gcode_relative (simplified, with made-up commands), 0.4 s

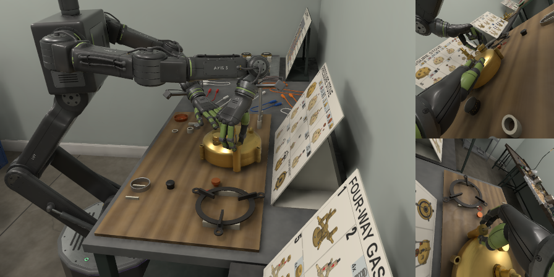R 556 -394 106, 1 -1 -100, -73 -69 0, 23, tips 13 28 124, 24 67 125, 6 66 125, -10 43 56, -22 41 51. L 474 -169 29, 18 -35 -92, -41 82 -39, 29, tips 55 -104 74, 27 -143 96, 4 -154 101, -18 -145 97, -40 -123 85. Base. Camera 492 -1297 601, -2 89 -46, 100 -1 -5

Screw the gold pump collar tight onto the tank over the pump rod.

T1 G91 G1 X-0.1 Y-1.5 Z-0.1 A0.1 B0.2 C13.0 S28.3
T1 M100 (thumb) -5.6 -23.9 6.2
T1 M100 (index) 2.0 13.7 3.5
T1 M100 (middle) -0.2 11.4 3.0
T2 G91 G1 X0.0 Y0.0 Z0.0 A0.0 B0.0 C0.0 S15.2
T2 M100 (index) 0.0 -1.2 -0.6
